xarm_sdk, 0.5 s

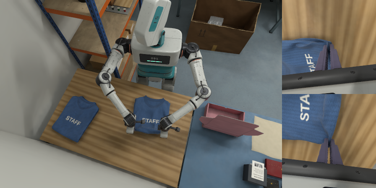R 561 -112 95, 1 0 -100, 100 -1 1, 7. L 559 115 96, 2 -1 -100, 100 0 2, 8. Base. Camera 835 65 1397, -40 -11 -91, -14 99 -6
right.set_servo_cartesian([560.8, -111.6, 94.7, 179.2, -0.2, 89.7])
right.set_gripper_position(46)
left.set_servo_cartesian([559.2, 115.1, 95.7, 179.0, 0.4, 90.2])
left.set_gripper_position(53)
base.move(0.0, 0.0, 0.0)

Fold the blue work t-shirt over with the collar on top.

right.set_servo_cartesian([595.9, -111.4, 59.5, 177.0, -0.2, 89.8])
right.set_gripper_position(50)
left.set_servo_cartesian([594.1, 115.3, 60.0, 177.0, 0.2, 90.2])
base.move(0.1, 0.0, 0.0)
